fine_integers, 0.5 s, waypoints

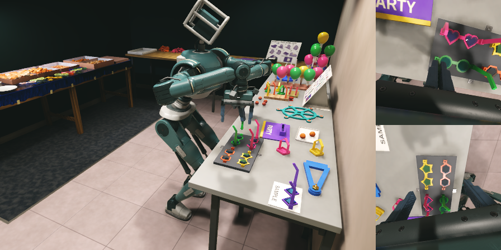R 356 -387 920, 0 0 -100, -97 -25 0, 100. L 330 -133 822, 25 0 -97, 0 -100 0, 5. Base. Camera 594 -1356 1349, -39 82 -42, 90 43 1
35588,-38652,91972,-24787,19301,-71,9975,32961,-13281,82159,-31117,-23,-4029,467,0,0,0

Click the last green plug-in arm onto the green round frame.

35585,-38643,91978,-24781,19287,-66,9975,32996,-13139,80837,-31125,-21,-4164,0,-2,-1,0
